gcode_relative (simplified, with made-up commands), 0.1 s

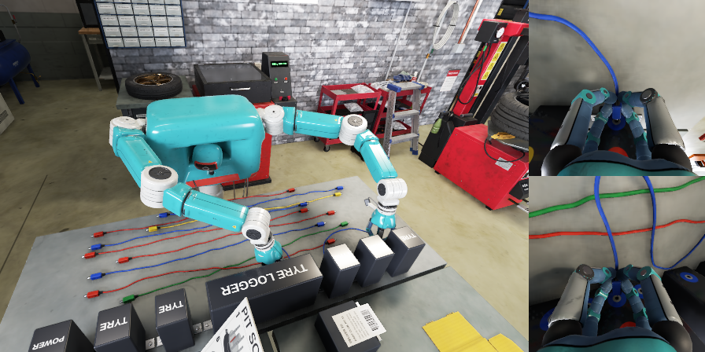R 533 113 860, 9 31 -95, 72 64 27, 12, tips 0 -10 120, 8 0 119, 0 15 122, -16 0 123. L 536 516 858, 16 0 -99, -71 70 -11, 13, tips 0 11 120, 9 0 119, 0 -15 122, -16 0 122. Base. Camera 972 -126 1591, -74 30 -60, 34 94 6

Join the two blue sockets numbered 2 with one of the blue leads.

T1 G91 G1 X2.5 Y0.2 Z0.1 A0.0 B0.0 C0.0 S0.0
T2 G91 G1 X2.5 Y0.1 Z-0.2 A0.0 B0.0 C0.0 S0.0
